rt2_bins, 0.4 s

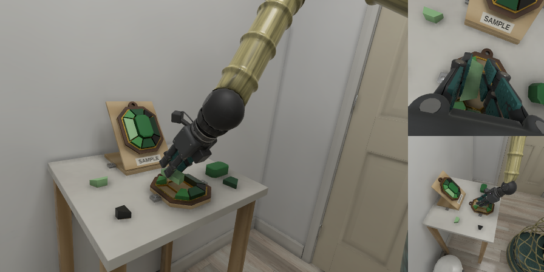R 665 -8 78, 64 3 -77, 5 -100 0, 24. Base. Camera 196 348 325, 69 -68 -26, -68 -73 11

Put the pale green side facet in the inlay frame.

0 121 141 126 128 128 119 254 128 128 128
